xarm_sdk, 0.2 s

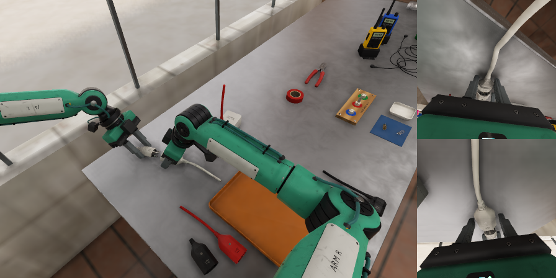R 587 -34 17, 8 47 -88, -98 19 1, 56. L 603 57 17, -10 -53 -84, 98 -20 0, 34. Camera 162 -254 622, 64 14 -76, 16 -99 -4
right.set_servo_cartesian([586.5, -33.8, 16.8, 179.6, 28.3, -101.0])
right.set_gripper_position(435)
left.set_servo_cartesian([602.5, 57.2, 16.8, 179.7, 32.6, 78.6])
left.set_gripper_position(266)

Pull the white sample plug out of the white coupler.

right.set_servo_cartesian([586.1, -35.4, 36.8, 179.7, 28.3, -101.0])
left.set_servo_cartesian([602.6, 56.9, 18.9, 179.3, 32.3, 78.3])
left.set_gripper_position(0)
